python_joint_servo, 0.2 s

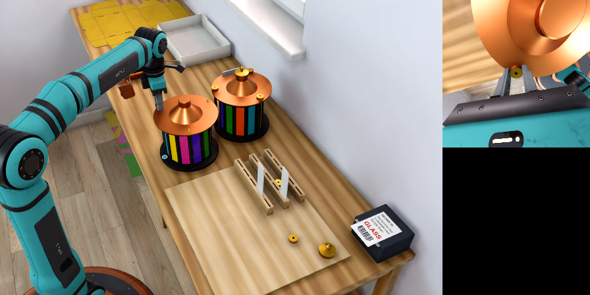R joints -31 -3 100 0 83 -134, 545 290 190, 0 0 -100, -26 -97 0, 25. Camera 84 -806 1072, 39 62 -68, 83 -56 -3
arm.servo_j([-0.540, -0.056, 1.745, -0.001, 1.451, -2.336])
arm.gripper.move(0.025)

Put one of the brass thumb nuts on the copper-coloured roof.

arm.servo_j([-0.539, -0.056, 1.748, 0.000, 1.450, -1.692])
arm.gripper.move(0.000)
